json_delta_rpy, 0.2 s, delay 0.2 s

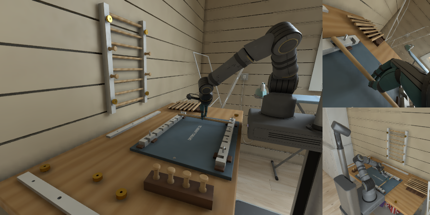R 398 74 44, 4 -1 -100, 5 -100 1, 7, tips 13 30 104, 18 50 106, 4 50 105. Base. Camera 211 922 309, 45 -86 -24, -88 -47 0

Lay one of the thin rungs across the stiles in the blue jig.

{"arm": {"position": {"x": 0.0, "y": 0.3, "z": -4.2}, "rotation": {"roll": 0.3, "pitch": 1.0, "yaw": 0.0}, "grip": 0.00}}
